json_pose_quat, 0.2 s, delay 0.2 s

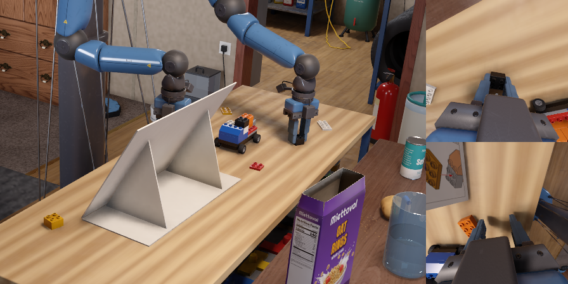R 333 -176 895, 0 0 -100, -98 -21 0, 54. L 613 101 879, 0 0 -100, -52 -85 0, 31. Base. Camera 1268 -1771 1687, -41 82 -39, 88 47 7
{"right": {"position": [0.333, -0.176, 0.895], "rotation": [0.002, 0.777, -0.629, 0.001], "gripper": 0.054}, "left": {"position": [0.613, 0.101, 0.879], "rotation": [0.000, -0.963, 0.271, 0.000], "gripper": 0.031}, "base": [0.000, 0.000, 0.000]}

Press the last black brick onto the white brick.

{"right": {"position": [0.333, -0.176, 0.894]}, "left": {"position": [0.611, 0.100, 0.891], "rotation": [0.000, -0.962, 0.271, 0.000], "gripper": 0.000}}
